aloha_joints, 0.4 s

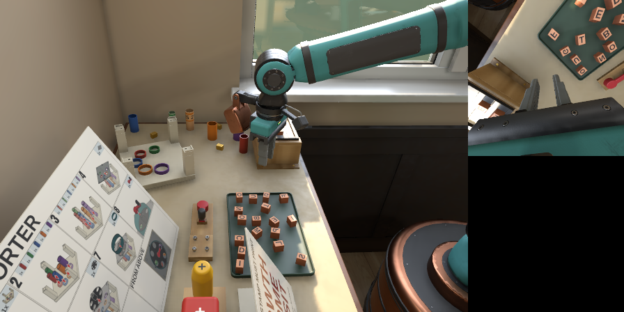R joints 9 10 100 0 71 25, 731 -106 95, -1 -1 -100, 55 83 -1, 27. Camera 871 588 572, -7 -82 -56, -100 6 3
[0.154, 0.167, 1.738, -0.008, 1.238, 0.436, 0.24]

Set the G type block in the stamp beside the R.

[0.067, 0.187, 1.802, -0.001, 1.148, 0.210, 0.24]
